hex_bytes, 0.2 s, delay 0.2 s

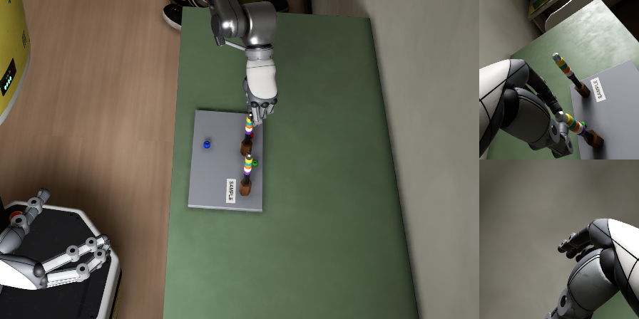R -165 886 533, 63 -7 77, 77 4 -63, 104, tips 9 -10 133, 25 112 135, 7 113 135, -11 113 131. L 143 1293 1083, 0 100 0, -23 0 97, 4, tips 17 -37 122, 18 -66 124, 7 -49 68, -11 -46 60. Base. Camera 1444, 7 80 59, 100 -9 0

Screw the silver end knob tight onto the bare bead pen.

800800800800800800000800800800800800800800800800800800800800800800800800800E2C8008008008037FE7F38007F882C80180D828800800800
